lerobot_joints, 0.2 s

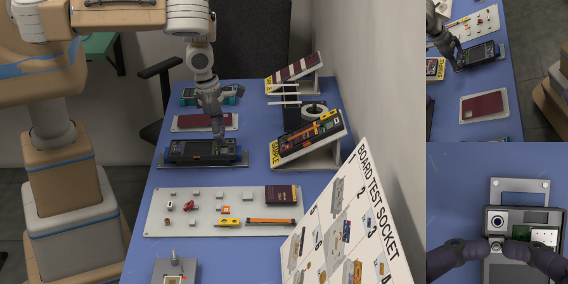R joints 93 30 -119 102 -63 -14 -85, 402 -260 48, 16 -7 -99, -40 -92 0, 9, tips 0 -14 130, 0 12 132. L joints 73 39 -46 126 -76 18 144, 297 67 301, -10 -74 -67, -83 43 -35, 126, tips 0 75 146, 0 -74 147. Torso joints 584. Base. Camera -22 -1456 800, 27 81 -51, 93 -35 -6
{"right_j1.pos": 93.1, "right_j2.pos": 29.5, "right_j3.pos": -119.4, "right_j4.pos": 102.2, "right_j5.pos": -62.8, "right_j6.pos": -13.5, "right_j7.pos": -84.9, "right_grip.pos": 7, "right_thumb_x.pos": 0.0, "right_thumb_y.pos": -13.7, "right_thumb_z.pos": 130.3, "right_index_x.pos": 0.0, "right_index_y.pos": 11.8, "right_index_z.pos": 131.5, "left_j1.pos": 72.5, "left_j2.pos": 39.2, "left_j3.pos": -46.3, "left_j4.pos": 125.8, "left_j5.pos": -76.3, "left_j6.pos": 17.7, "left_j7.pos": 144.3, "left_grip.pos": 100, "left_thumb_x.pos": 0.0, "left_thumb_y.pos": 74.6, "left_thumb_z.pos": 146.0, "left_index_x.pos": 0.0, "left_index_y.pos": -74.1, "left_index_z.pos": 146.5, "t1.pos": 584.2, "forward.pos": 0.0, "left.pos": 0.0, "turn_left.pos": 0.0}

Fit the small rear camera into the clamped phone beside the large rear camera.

{"right_j1.pos": 92.7, "right_j2.pos": 29.2, "right_j3.pos": -119.1, "right_j4.pos": 100.4, "right_j5.pos": -63.0, "right_j6.pos": -11.4, "right_j7.pos": -85.1, "right_grip.pos": 0, "right_thumb_x.pos": 0.0, "right_thumb_y.pos": -8.1, "right_thumb_z.pos": 127.1, "right_index_x.pos": 0.0, "right_index_y.pos": 2.9, "right_index_z.pos": 126.9, "left_j1.pos": 72.5, "left_j2.pos": 39.2, "left_j3.pos": -46.3, "left_j4.pos": 125.8, "left_j5.pos": -76.3, "left_j6.pos": 17.7, "left_j7.pos": 144.3, "left_grip.pos": 100, "left_thumb_x.pos": 0.0, "left_thumb_y.pos": 74.6, "left_thumb_z.pos": 146.0, "left_index_x.pos": 0.0, "left_index_y.pos": -74.1, "left_index_z.pos": 146.5, "t1.pos": 584.2, "forward.pos": -0.1, "left.pos": -0.1, "turn_left.pos": 0.0}
